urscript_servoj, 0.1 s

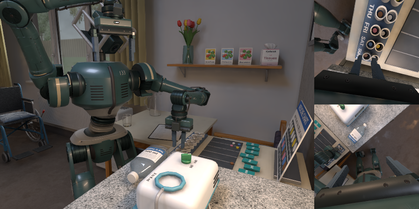R joints 152 20 -110 87 -33 99 -119, 347 -63 1284, 0 0 -100, 0 -100 0, 110. L joints 60 54 -65 125 76 -100 6, 363 205 914, 0 1 -100, 87 49 0, 27. Torso joints 392. Base. Camera 999 -333 1287, -81 54 -23, 56 83 0
servoj([2.6556, 0.3426, -1.9251, 1.5186, -0.5796, 1.7303, -2.0735]) # right
rq_move(0) # right
servoj([1.0518, 0.9343, -1.1385, 2.1834, 1.3205, -1.7481, 0.1073]) # left
rq_move(191) # left
set_torso([0.392])
set_base([0.000, 0.000, 0.0000])

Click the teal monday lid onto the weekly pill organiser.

servoj([1.0510, 0.9165, -1.1180, 2.1755, 1.3311, -1.7838, 0.3466]) # left
rq_move(149) # left
set_base([0.000, 0.000, 0.0001])
